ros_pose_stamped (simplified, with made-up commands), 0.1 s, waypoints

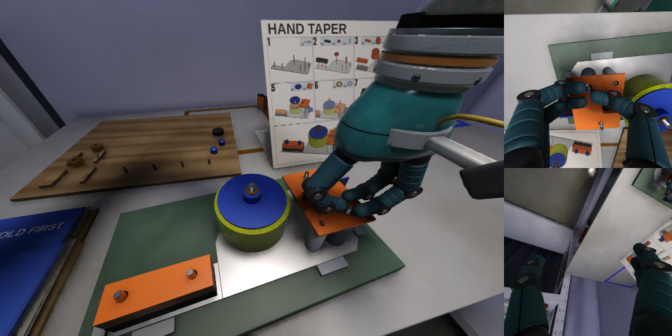R 344 -250 275, 32 -12 -94, 35 94 0, 126, tips 0 -75 146, 12 74 147, -12 74 147. L 354 -3 78, -1 0 -100, -59 81 1, 4, tips 0 11 130, 12 -11 131, -12 -9 130. Base. Head 28 40. Camera 183 40 254, 68 36 -64, 47 -88 0
right_pose: {position: {x: 0.3436, y: -0.2501, z: 0.2750}, orientation: {x: 0.175, y: 0.969, z: -0.033, w: 0.169}}
right_gripper: {position: 0.1261}
right_thumb: {thumb_x: 0.0000, thumb_y: -0.0749, thumb_z: 0.1456}
right_index: {index_x: 0.0115, index_y: 0.0736, index_z: 0.1467}
right_middle: {middle_x: -0.0115, middle_y: 0.0736, middle_z: 0.1467}
left_pose: {position: {x: 0.3543, y: -0.0030, z: 0.0778}, orientation: {x: 0.312, y: -0.950, z: -0.001, w: 0.005}}
left_gripper: {position: 0.0040}
left_thumb: {thumb_x: 0.0000, thumb_y: 0.0114, thumb_z: 0.1295}
left_index: {index_x: 0.0115, index_y: -0.0108, index_z: 0.1311}
left_middle: {middle_x: -0.0115, middle_y: -0.0086, middle_z: 0.1304}
base: {forward: 0.0000, left: 0.0000, turn_left: 0.000}
head: {pan: 0.487, tilt: 0.697}

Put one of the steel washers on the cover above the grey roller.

right_pose: {position: {x: 0.3430, y: -0.2498, z: 0.2748}, orientation: {x: 0.172, y: 0.970, z: -0.032, w: 0.168}}
left_pose: {position: {x: 0.3544, y: -0.0030, z: 0.0783}, orientation: {x: 0.313, y: -0.950, z: -0.002, w: 0.003}}
left_gripper: {position: 0.0100}
left_thumb: {thumb_x: 0.0000, thumb_y: 0.0139, thumb_z: 0.1294}
left_index: {index_x: 0.0115, index_y: -0.0133, index_z: 0.1310}
left_middle: {middle_x: -0.0115, middle_y: -0.0122, middle_z: 0.1304}
base: {forward: 0.0005, left: 0.0000, turn_left: 0.000}
head: {pan: 0.487, tilt: 0.696}
